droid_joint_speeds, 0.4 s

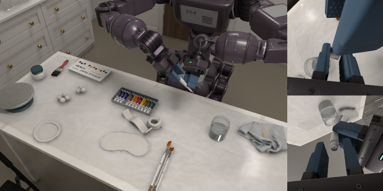R joints 109 47 -66 89 -66 62 160, 711 59 268, -13 65 -75, -97 9 24, 28. L joints 105 63 -76 125 41 -84 46, 693 109 223, 72 2 -70, -49 -70 -52, 19. Torso joints 119. Camera 1417 254 849, -65 -31 -69, -44 90 0

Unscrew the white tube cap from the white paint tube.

[-0.01, -0.03, -0.02, -0.01, -0.02, -0.03, 0.01, 0.70, 0.00, 0.00, 0.00, 0.00, 0.00, 0.00, 0.00, 0.84, 0.000]
